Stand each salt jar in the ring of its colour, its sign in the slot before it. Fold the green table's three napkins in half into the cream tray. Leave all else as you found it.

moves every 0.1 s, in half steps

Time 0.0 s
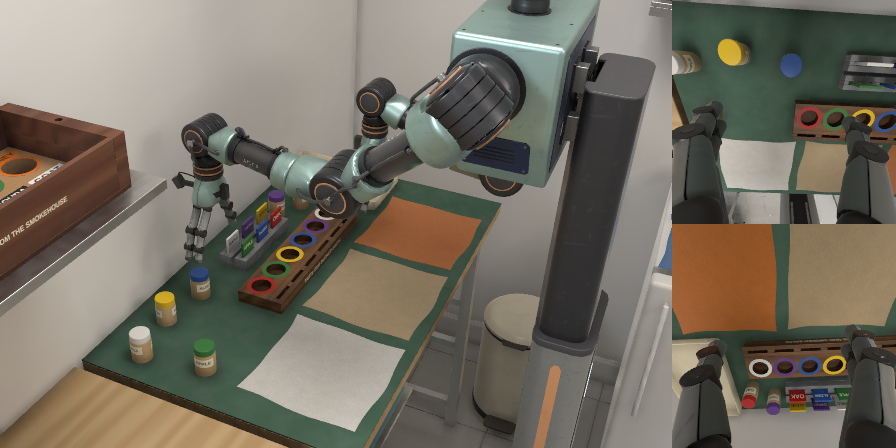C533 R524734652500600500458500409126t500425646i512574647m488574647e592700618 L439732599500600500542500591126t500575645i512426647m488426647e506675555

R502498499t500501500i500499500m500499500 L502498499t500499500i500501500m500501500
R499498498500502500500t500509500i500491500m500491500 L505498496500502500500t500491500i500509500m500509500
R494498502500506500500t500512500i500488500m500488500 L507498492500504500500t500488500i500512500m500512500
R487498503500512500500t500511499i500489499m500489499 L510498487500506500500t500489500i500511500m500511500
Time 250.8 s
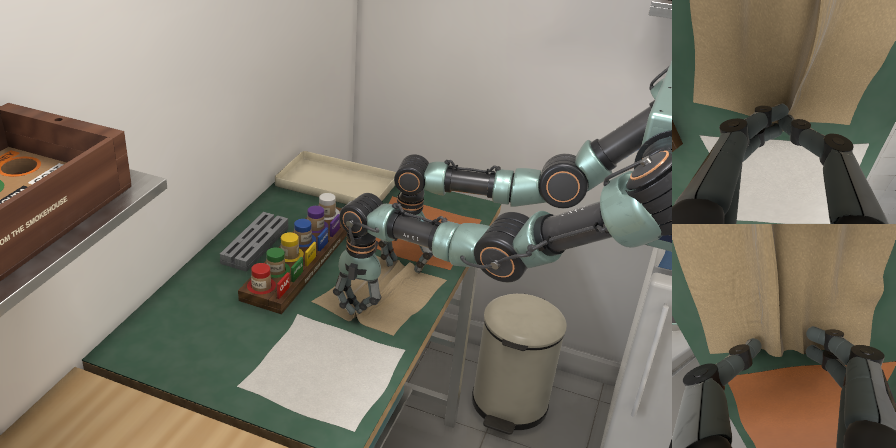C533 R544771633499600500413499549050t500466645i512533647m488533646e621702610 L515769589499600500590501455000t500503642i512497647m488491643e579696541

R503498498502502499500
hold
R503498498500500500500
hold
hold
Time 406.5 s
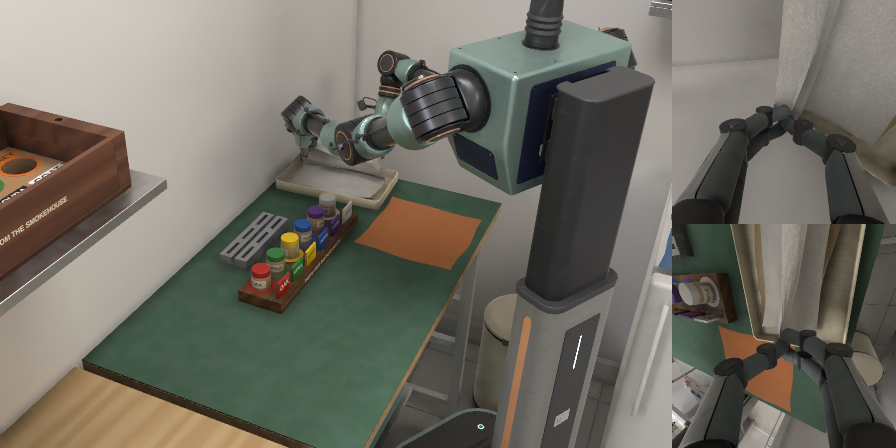C533 R532750731483590460534544583000t500496642i512506645m488504645e595693695 L485754749509571570477570433000t500506643i512499645m488495645e517695639

R509488516 L509490511507496500500
R512492519503500500500 L509492511507496500500
R512498519 L510500510508492501500
R512502519503500500500 L511500511508490501500
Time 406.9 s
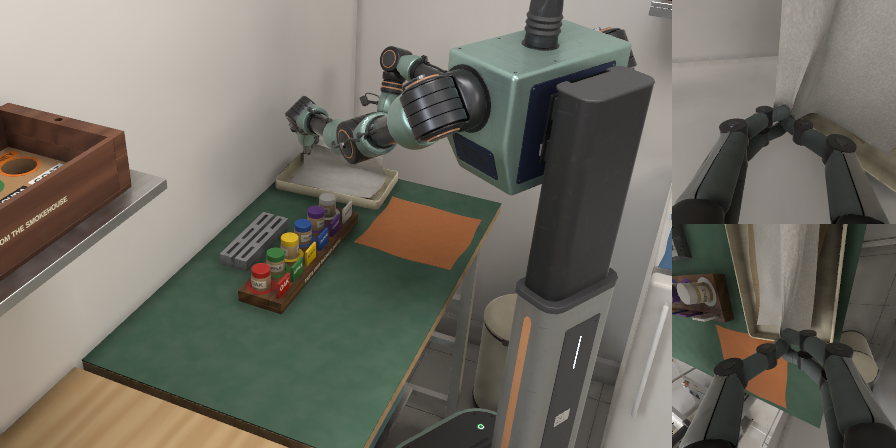C533 R533748735483590460534543584000t500496642i512506645m488504645e596691698 L487753753506567574480573435000t500506643i512499645m488495645e518694640

R513504520504500499500 L513504510510490503500
R513506520 L511504511510490503500
R512510516 L510508510510488503500
R510510513503500500500 L509508506508488501500
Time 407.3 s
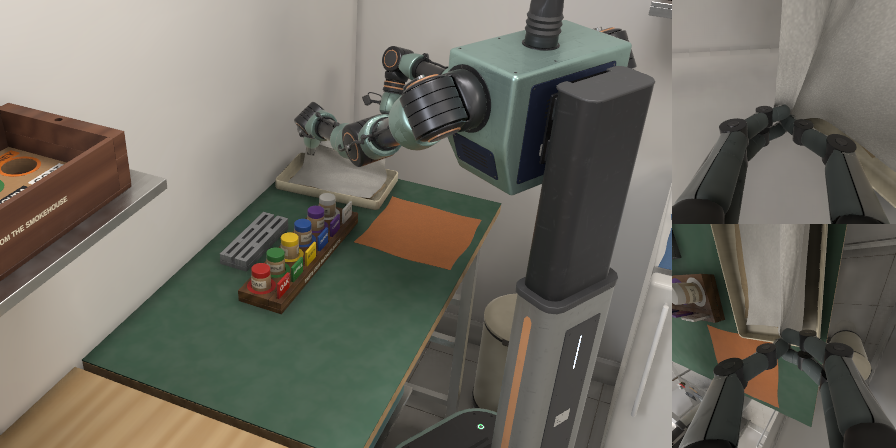C533 R535750739484591462534541584000t500496642i512506645m488504645e596687701 L489754756501563578483577438000t500506643i512498645m488495645e521696640

R506510505 L506506501506492501500
R503508498 L502504496
R499508488 L500504490498502501500t500485492
R495510481 L498506484496504501500
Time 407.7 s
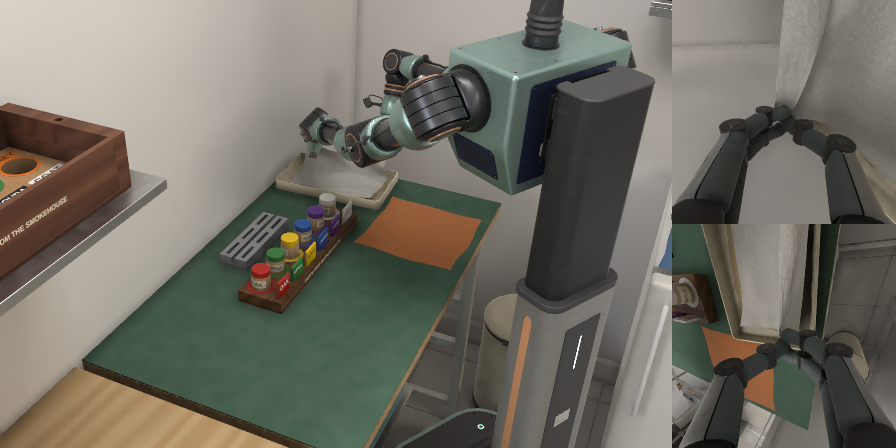C533 R536753741484591463534541585000t500496642i512506645m488504645e596687701 L489756757497561579485578440000t500506643i512498645m488495645e522696640

R493510478497502500500 L493506480496504501500
R492512473 L493506478494504499500
R494512472497500502500 L495508476494506499500
R494514472 L496508478494506499500
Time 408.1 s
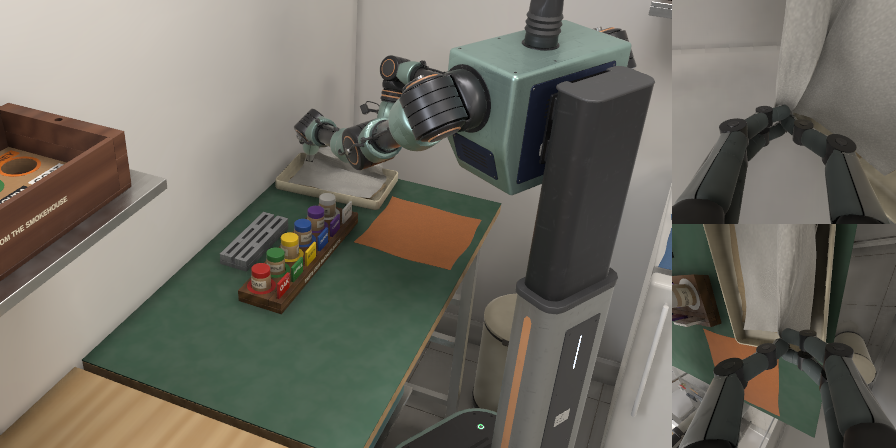C533 R534756736483591461535542584000t500496642i512506645m488504645e595689699 L487758753500564577483576437000t500506643i512498645m488495645e521697639

R496512475498500501500 L496508478496504501500
R495512476 L495506481496504501500
R496512478 L495508481494504499500
R496512478 L495506484494502499500
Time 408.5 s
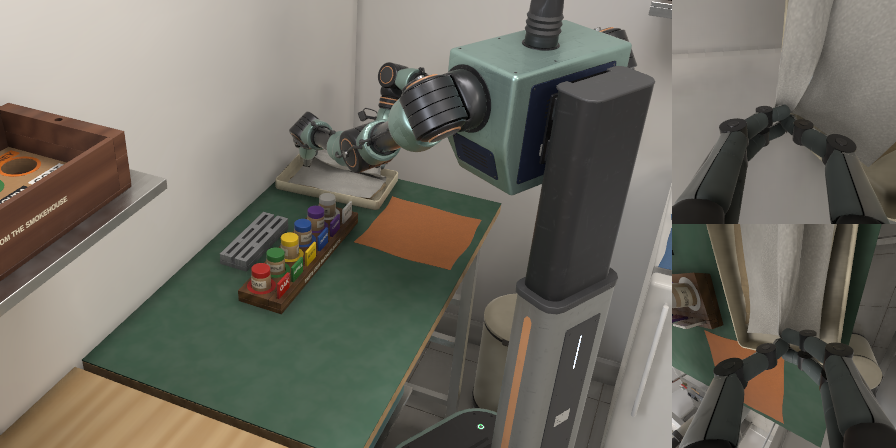C533 R532759732483590460534543583000t500496642i512506645m488504645e595691697 L486761750502566575481574435000t500506643i512498645m488495645e519698638

R497514480 L497506482496502501500
R497514480498500501500 L497506482496502501500
R497512480 L497506482496502501500
R495510481 L498506484496502501500
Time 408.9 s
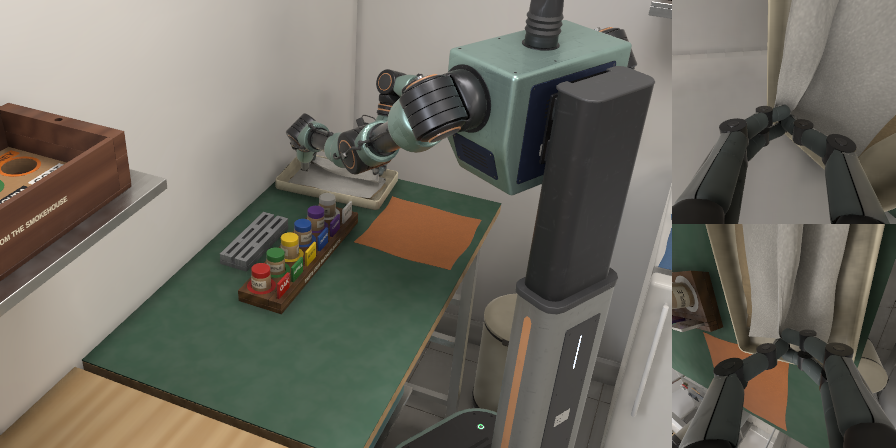C533 R531762729483590460534544583000t500496642i512506645m488504645e595693695 L485763747503569572480571433000t500506643i512498645m488495645e519699637

R498508484 L497506487496502501500
R501506489 L499502488
R502502493
hold
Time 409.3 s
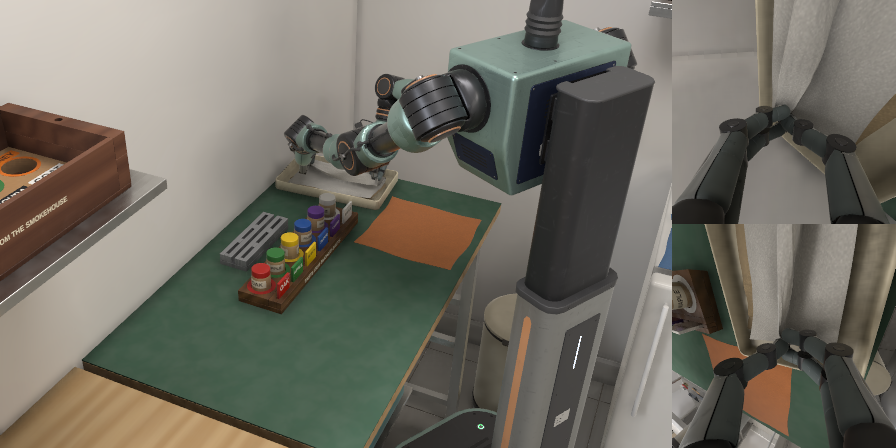C533 R530764727483590460534544583000t500496642i512506645m488504645e594694694 L484765745503570571479570432000t500506643i512498645m488495645e518699636

hold
hold
R502496496498500501500 L502496496498502501500
R502496493495502504500 L501496494496502501500
R504496492490504507500 L500494493494502502500
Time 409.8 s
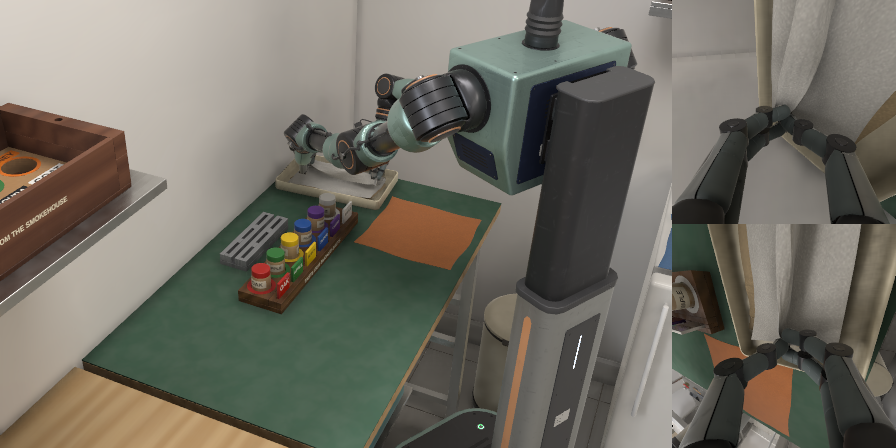C533 R530764726482589459534545582000t500496642i512506645m488504645e595694694 L484765745504571570478569431000t500506643i512498645m488495645e518698637

R503496490487506510500 L498494491494502502500
R501494492487506510500 L500492490494504502500
R501496489487506510500 L500494490491504502500
R501496489487506510500 L500494490491504502500
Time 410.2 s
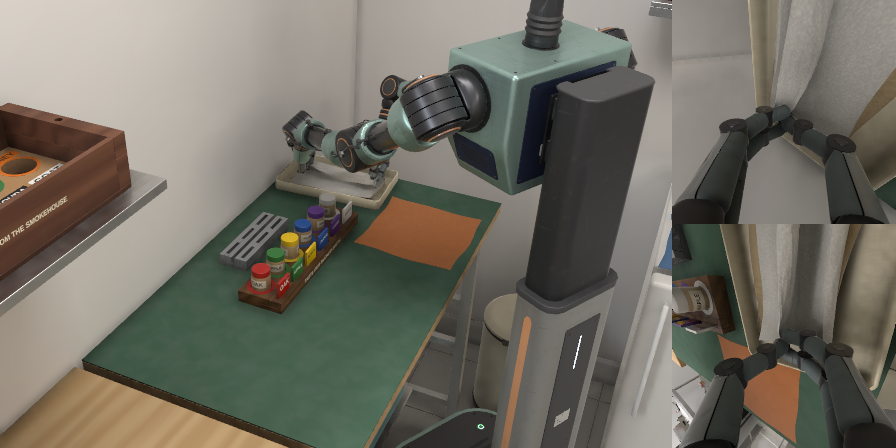C533 R529764725474584452534554577000t500496642i512506645m488504645e597695695 L483764744504575566476565428000t500506643i512498645m488495645e517697637

R501496489487506510500 L500494490491502502500
R501494492489506509500 L500494493494502502500
R502494493492504506500 L501494494496502501500
R504496495495502504500
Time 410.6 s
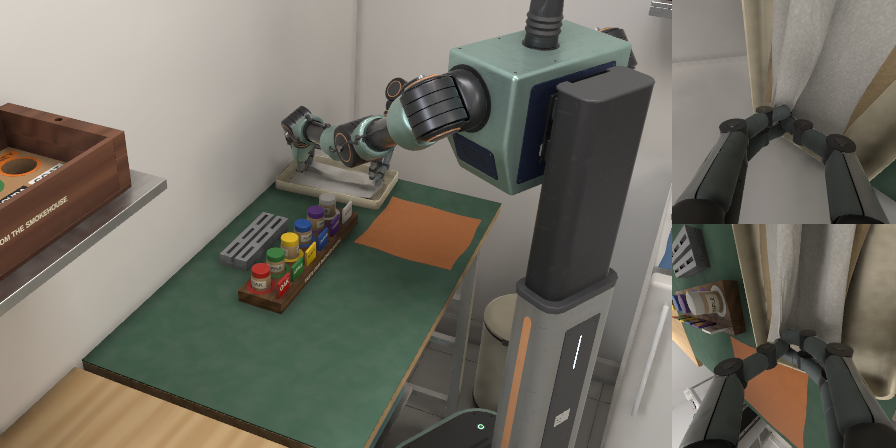C533 R529763724468578447533562571000t500496642i512506645m488504645e598695696 L483764743504578563474562426000t500506643i512498645m488495645e516695639

hold
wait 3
Lt500486493m500514494
Lt500494496i500504497m500506496
Lt500507501i500490501m500494500
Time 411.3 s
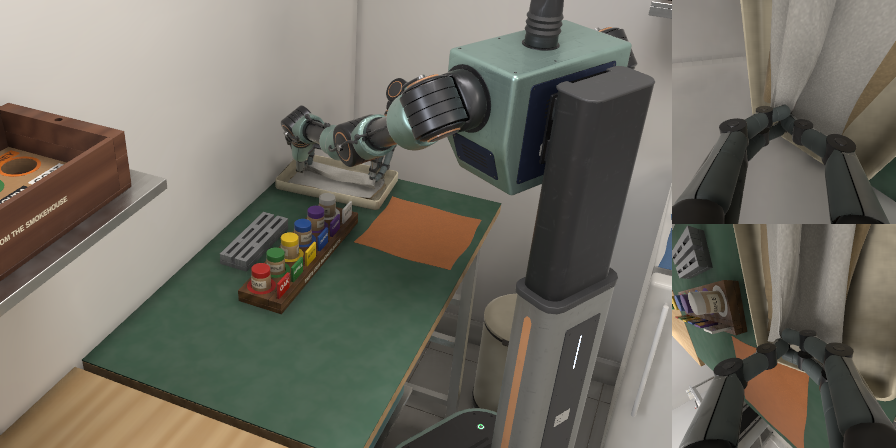C533 R529763724467578446533563570000t500496642i512506645m488504645e598695697 L483764743505578562474561425000t500506643i512498645m488495646e516695639

Lt500515503i500482502m500486501
Lt500516503i500482502m500485502
Lt500510502i500489501m500490501
hold
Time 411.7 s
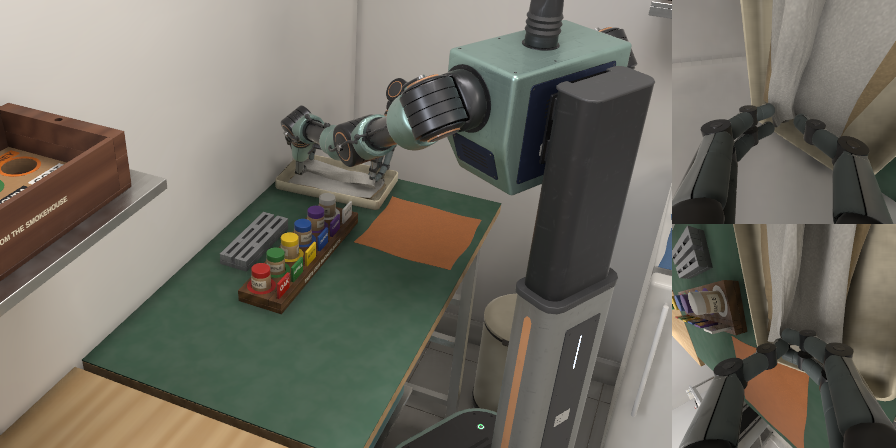C533 R529763724467578446533563570000t500496642i512506645m488504645e598695697 L483764743505578562474561425023t500521645i512481647m488481647e516695639

Li500499500m500499500
hold
hold
hold
L502492493
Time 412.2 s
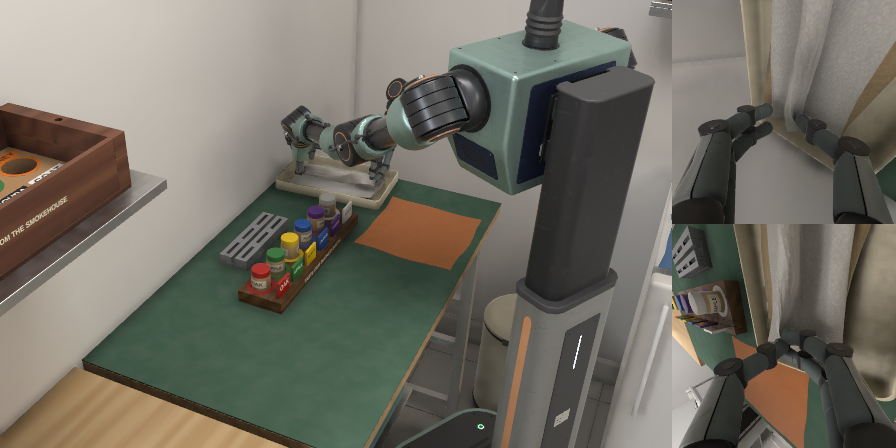C533 R529763724467578446533563570000t500496642i512506645m488504645e598695697 L483764743505578562474561425025t500521646i512480647m488480647e516695639

L502488493
L501482492
L503478490
L501474489
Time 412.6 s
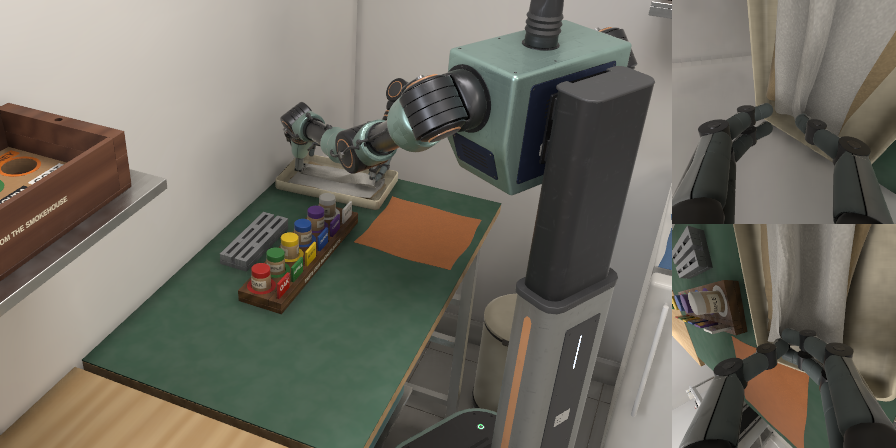C533 R529763724467578446533563570000t500496642i512506645m488504645e598695697 L482761742505578562474561425025t500521646i512480647m488480647e518698637

L501472489
L500472490
L501478492
L502482493
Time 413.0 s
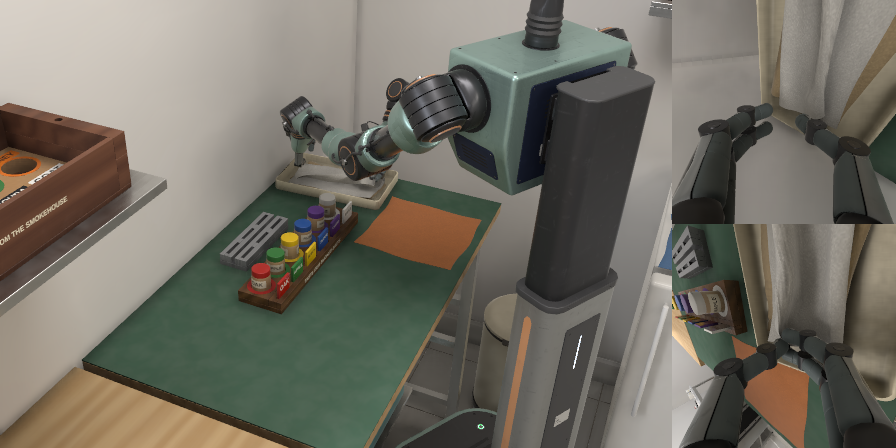C533 R529763723467578446533563570000t500496642i512506645m488504645e598695697 L482756740505578562474561425025t500521646i512480647m488480647e519701635

L501486494
hold
hold
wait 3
L502498499
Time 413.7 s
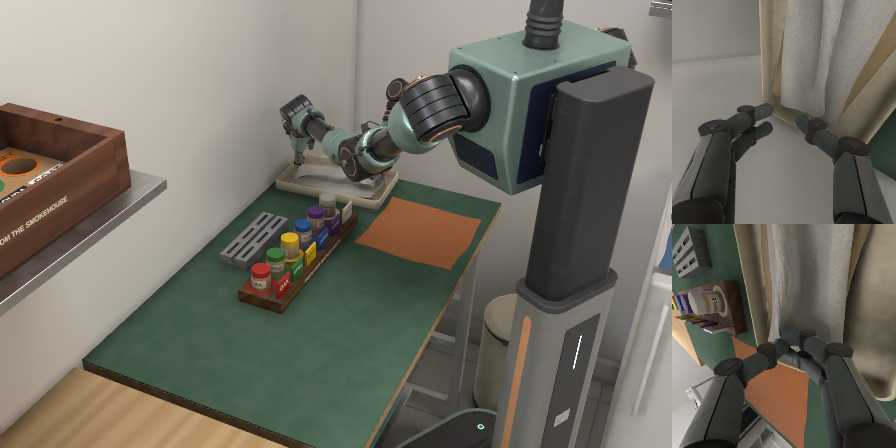C533 R529763724467578446533563570000t500496642i512506645m488504645e598695697 L482755740505578562474561425025t500521646i512480647m488480647e519702634

hold
hold
hold
R503492498502500499500
R503486500503498498500
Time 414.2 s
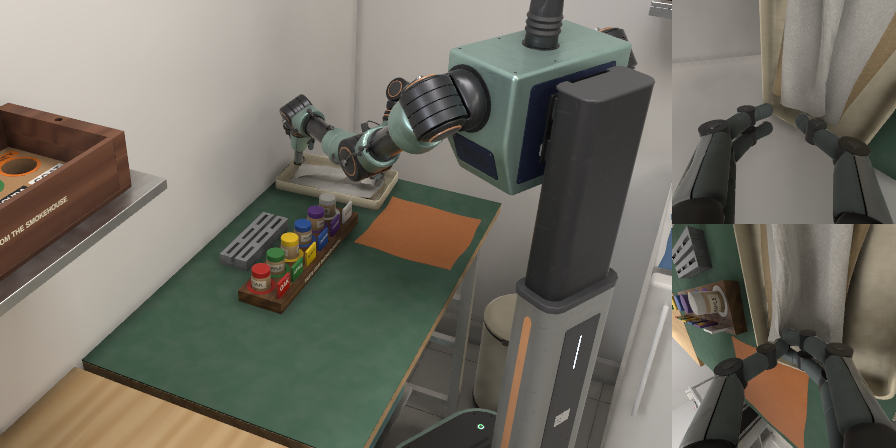C533 R529763724467578447533562571000t500496642i512506645m488504645e598695697 L482755740505578562474561425025t500521646i512480647m488480647e519702634

R504478505506496495500
R504472509508494494500
R504470512510492493500
R505470514508492491500
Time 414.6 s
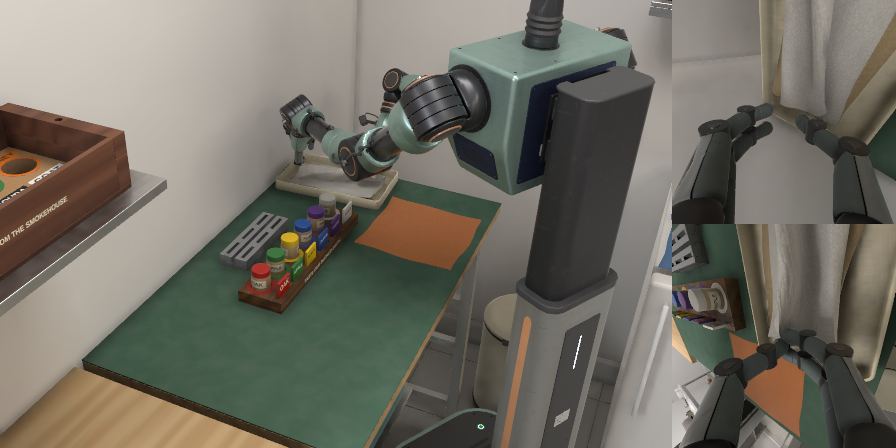C533 R529759726473582449533558575000t500496642i512506645m488504645e597694697 L482755740505578562474561425025t500521646i512480647m488480647e519702634

R505470514508494491500
R507472515508496494500
R509476516508498497500
R510474520506498498500
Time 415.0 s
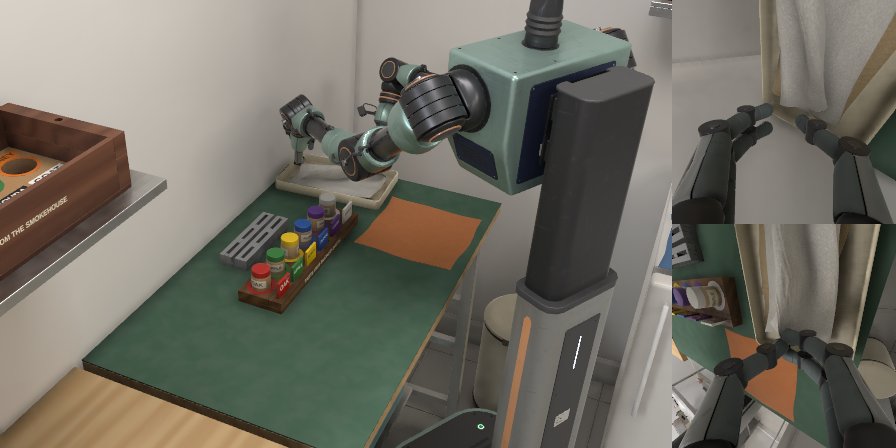C533 R530753731478586453533551579000t500496642i512506645m488504645e596691698 L482755740505578562474561425025t500521646i512480647m488480647e519702634

R510478520505500496500
R510480520505500496500
R511484514506500498500
R507488510
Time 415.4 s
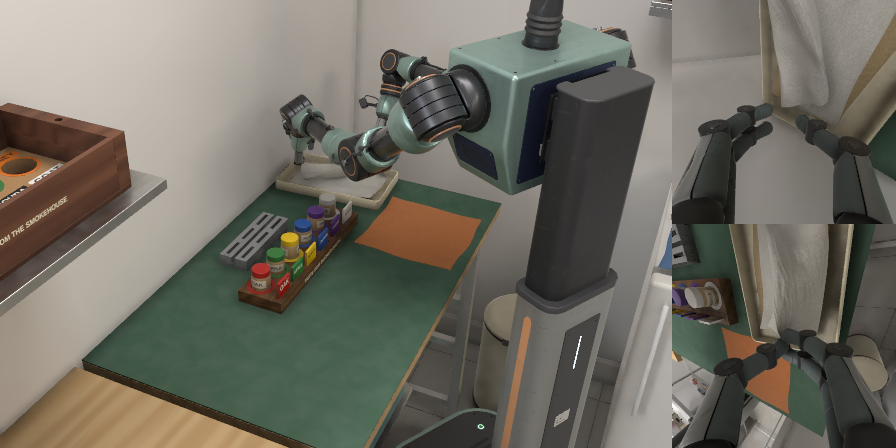C533 R532750735480588456534548581000t500496642i512506645m488504645e595688700 L482755740505578562474561425025t500521646i512480647m488480647e519702634

hold
R504494499
hold
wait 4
R504498495
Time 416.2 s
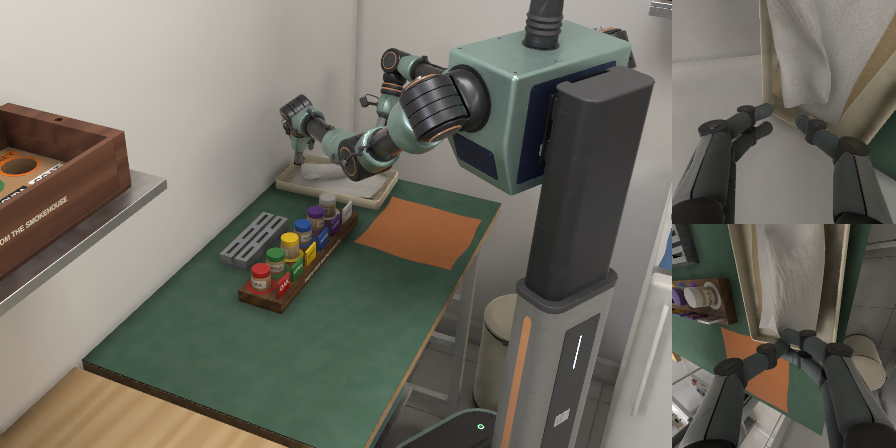C533 R532750735480588457534548581000t500496642i512506645m488504645e596688700 L482755740505578562474561425025t500521646i512480647m488480647e519702634

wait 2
R502496496
hold
R501496494 L501498494
R499496488 L499498488 B502497500
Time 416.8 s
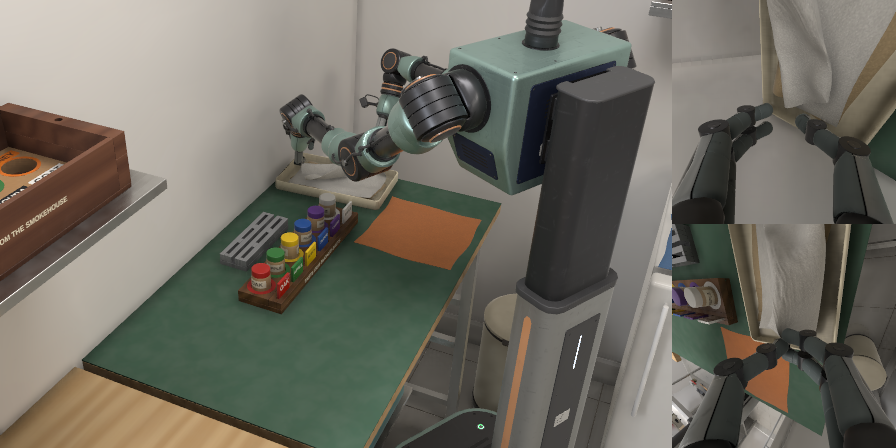C533 R532750735480588457534548581000t500496642i512506645m488504645e596688700 L482755740505578562474561425025t500521646i512480647m488480647e519702634

R495498481 L495498481 B504494499
R495498476 L493496478 B506491499
R493498475 L492498476 B507490499
R492498470500498500500 L491498472 B507488499
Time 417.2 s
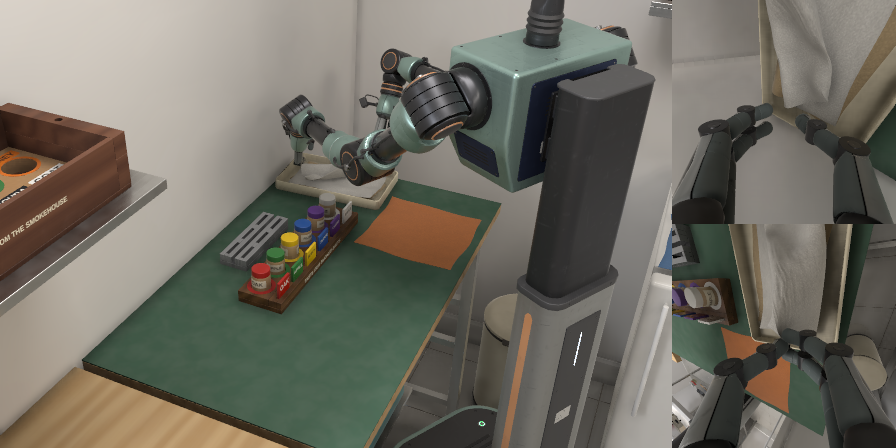C533 R532750735480588457534548581000t500496642i512506645m488504645e597692700 L482755740505578562474561425025t500521646i512480647m488480647e521705635

R490498470 L490496470 B507488498
R491498472 L491498472 B507489499
R495496476 L492496476 B506492499
R497498482 L494498482 B504494499
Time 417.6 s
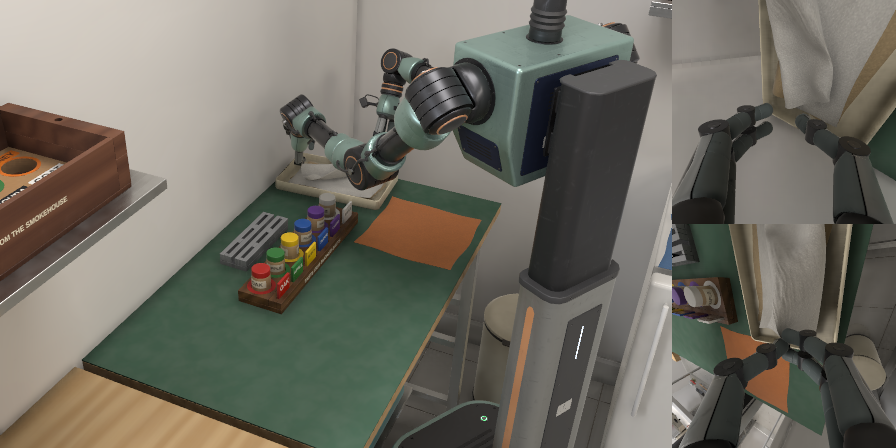C533 R532750735480588457533548581000t500496642i512506645m488504645e598695701 L482755740505578562473561425025t500521646i512480647m488480647e522708636

L497498490500498500500 B502497499
R500496493
hold
hold
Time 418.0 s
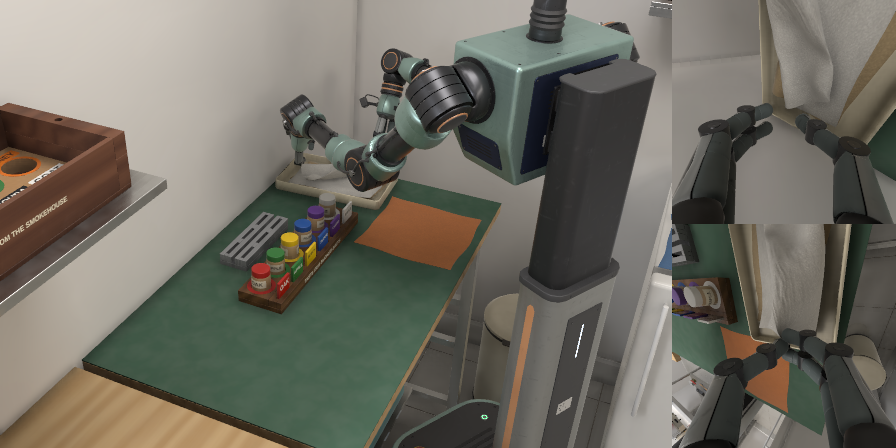C533 R532750735480588457533548581000t500496642i512506645m488504645e598695701 L482755740504578562474561425025t500521646i512480647m488480647e523709636

hold
hold
hold
R503500498 L502496499
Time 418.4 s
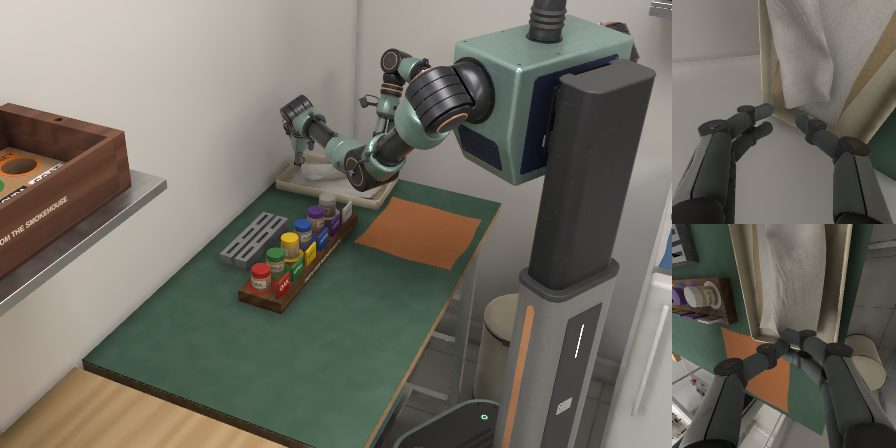C533 R532750735480588457533548581000t500496642i512506645m488504645e598695701 L482755740504578562474561425025t500521646i512480647m488480647e523709636

R503508498e498506504 Le498508504
R503520498e498518504 Le498520504
R503528498e498526504 Le498528504
R502530499e498528504 Le496528505
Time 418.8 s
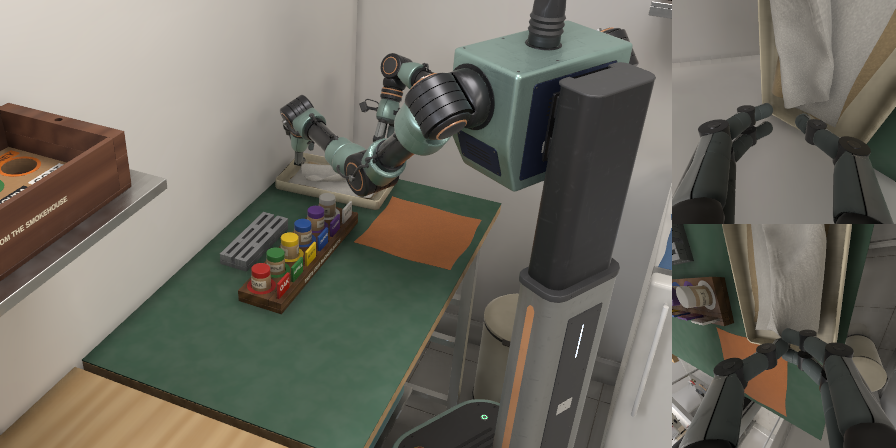C533 R532754735480588457533548581000t500496642i512506645m488504645e598699701 L482755740504578562474561425025t500521646i512480647m488480647e523713636

R502532499e498530504 Le496530505
R502530496e498526504 Le496526505
R502520496e498518504 L503496498e496518505
R502512496e498510504 Le496510505
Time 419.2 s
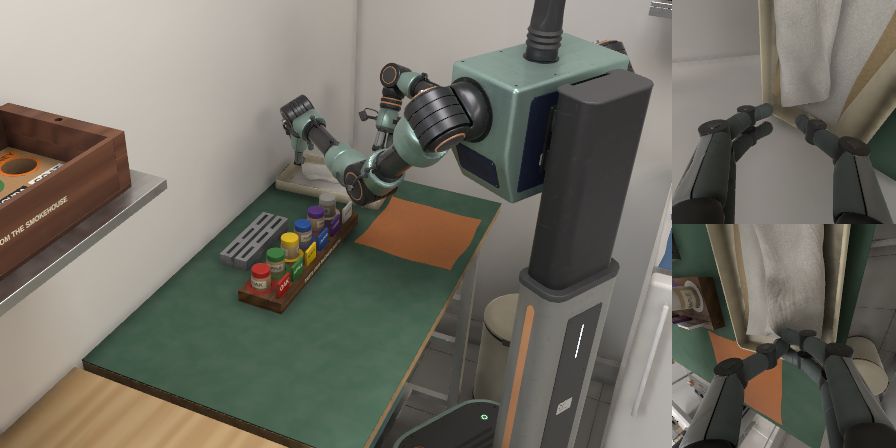C533 R532760735480588457533548581000t500496642i512506645m488504645e598705701 L482755740504578562474561425025t500521646i512480647m488480647e523719637

hold
hold
hold
hold
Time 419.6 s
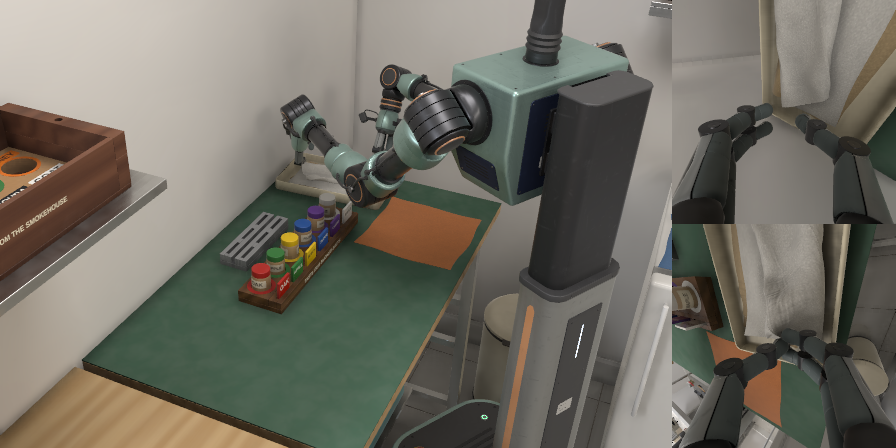C533 R532761735480588457533548581000t500496642i512506645m488504645e598706701 L482755740504578562474561425025t500521646i512480647m488480647e523720637

L502498496497500500500
L504498495493498500500
L506500495487498500500
L509502496482496499500
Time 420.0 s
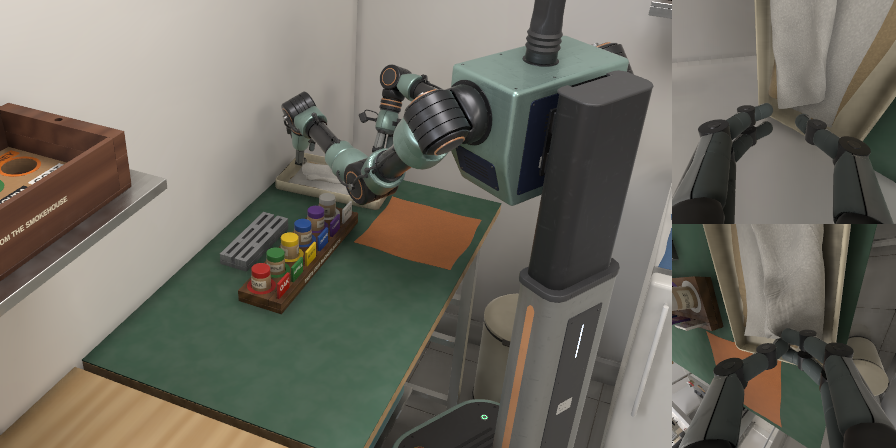C533 R532761735480588457533548581000t500496642i512506645m488504645e598706701 L483755739504582557475556421025t500521646i512480647m488480647e523718638

L510504493477496500500
L511506491474496499500
L510510493474496499500
L510512493473494501500
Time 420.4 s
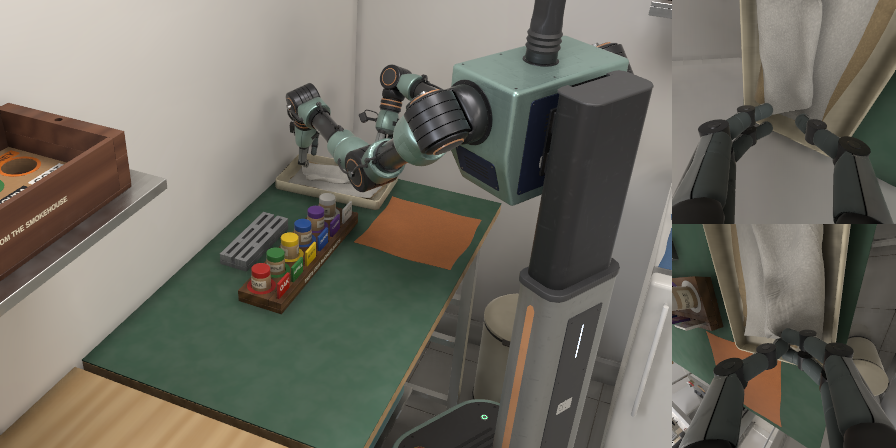C533 R532761735480588457533548581000t500496642i512506645m488504645e598706701 L484757738503590544477544413025t500521646i512480647m488480647e523713644

L510514493472496499500
L509516496473496498500
L508518494474496499500
L508520494476496501500
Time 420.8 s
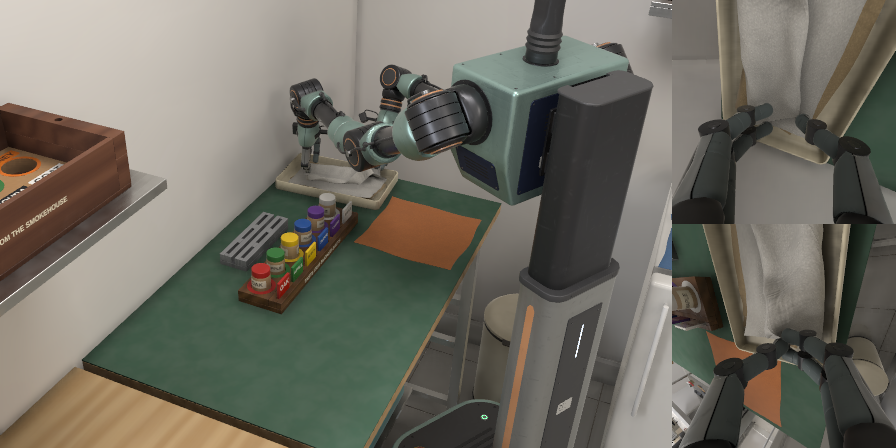C533 R532761735480588457533548581000t500496642i512506645m488504645e598706701 L486762737502597524480524405025t500521646i512480647m488480647e522705650

L508520494480496500500
L507520492487496500500
L507524490496498501500
L506524491
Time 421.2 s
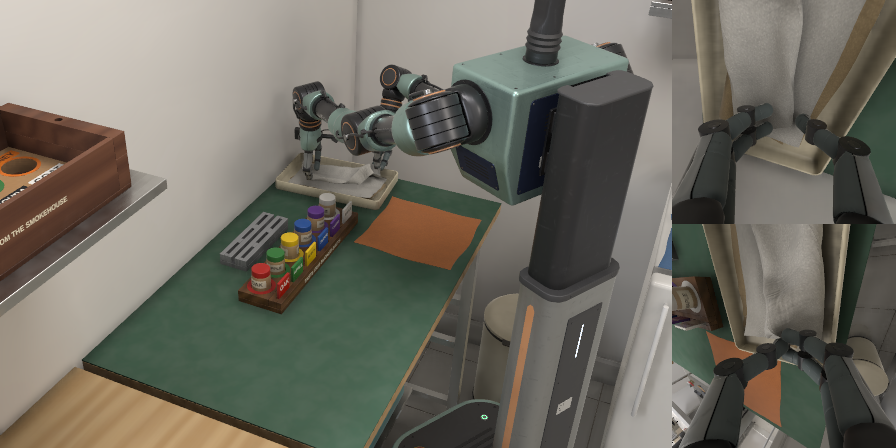C533 R532761735480588457533548581000t500496642i512506645m488504645e598706701 L487767736501599516482516403025t500521646i512480647m488480647e520697655

L504520492
L502510493
hold
L504500495
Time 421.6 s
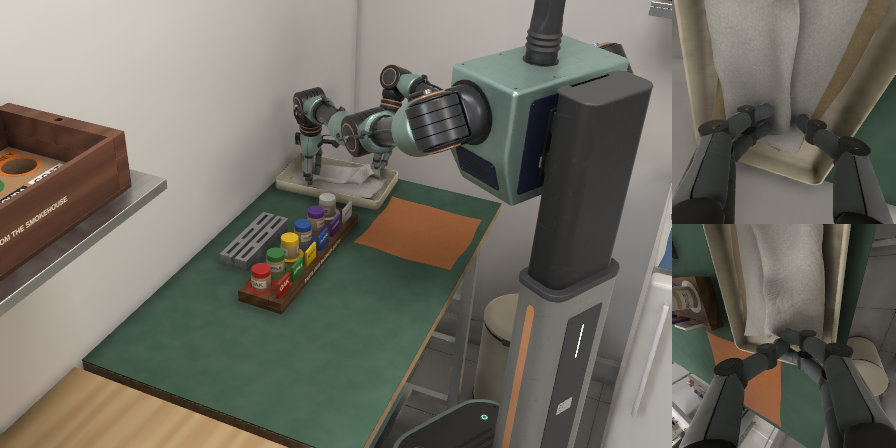C533 R532761735480588457533548581000t500496642i512506645m488504645e598706701 L487770735501599516482516403025t500521646i512480647m488480647e521698654

L502498496
hold
hold
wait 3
L504494495
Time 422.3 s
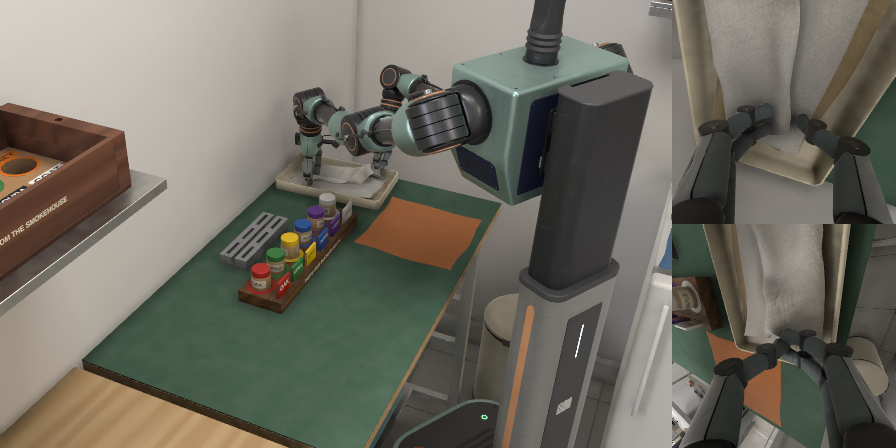C533 R532761735480588457533548581000t500496642i512506645m488504645e598706701 L487770735501599516482516403025t500521646i512480647m488480647e520697655

hold
hold
L504498495
hold
Lt500494500i500505500m500505500
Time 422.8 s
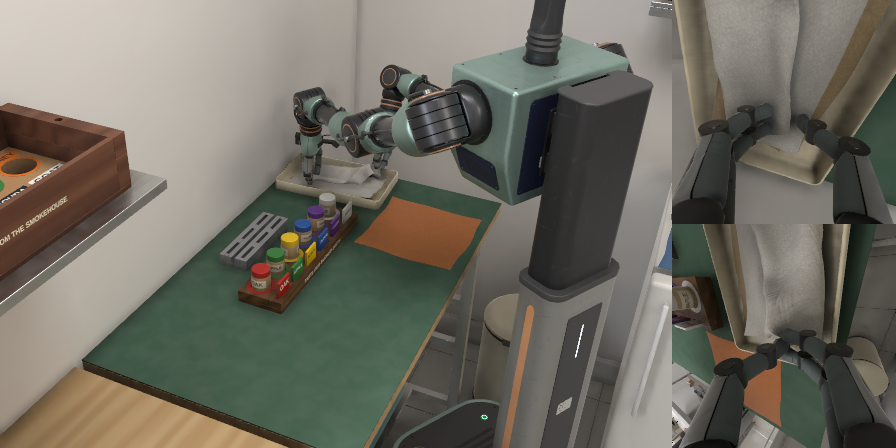C533 R532761735480588457533548581000t500496642i512506645m488504645e598706701 L487770735501599516482516403024t500521646i512480647m488480647e521698654

L504500495
Lt500494500i500505500m500505500
L502500496t500494500i500505500m500505500
L502498496t500495500i500505500m500505500
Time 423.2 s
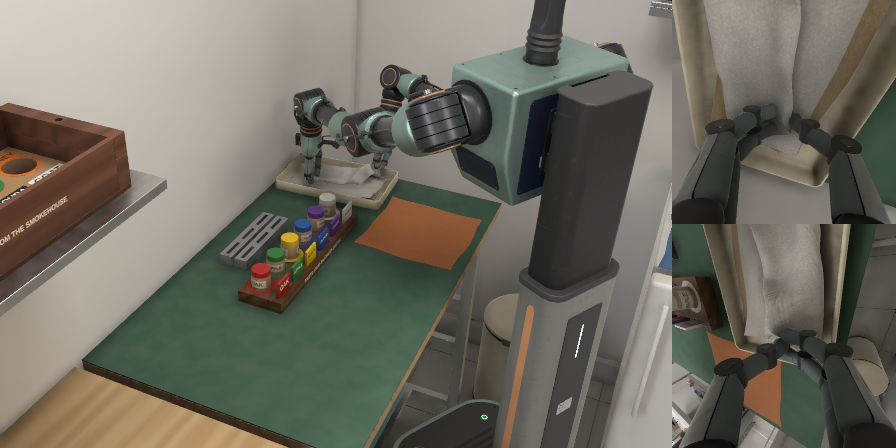C533 R532761735480588457533548581000t500496642i512506645m488504645e598706701 L487771735501599516482516403010t500513646i512486647m488486647e521698654

L501498494t500494500i500505500m500505500
Lt500494500i500505500m500505500
L502498496t500494500i500505500m500505500
Lt500494500i500506500m500506500
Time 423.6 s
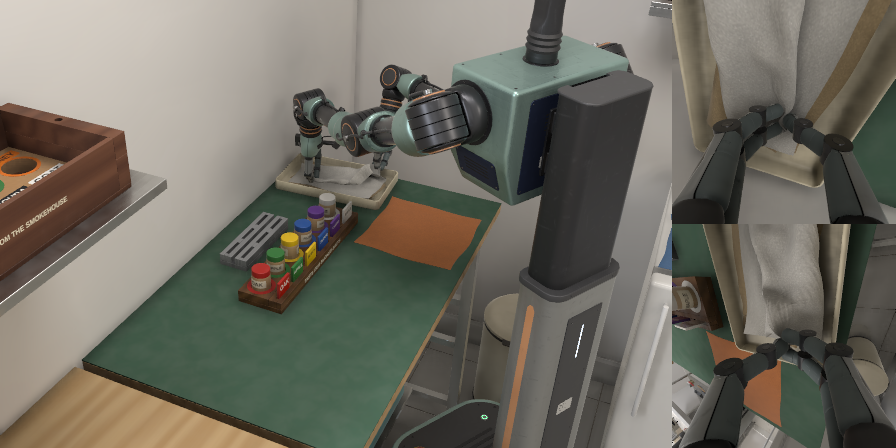C533 R532761735480588457533548581000t500496642i512506645m488504645e598706701 L487771735501599516482516403000t500507646i512492647m488492647e520697654

Lt500494500i500506500m500506500
L504498495i500506499m500506499
Lt500497499i500505499m500505499
Lt500488494i500510496m500509496
R502498499 Lt500480489i500516492m500515492
Lt500475485i500520490m500519490
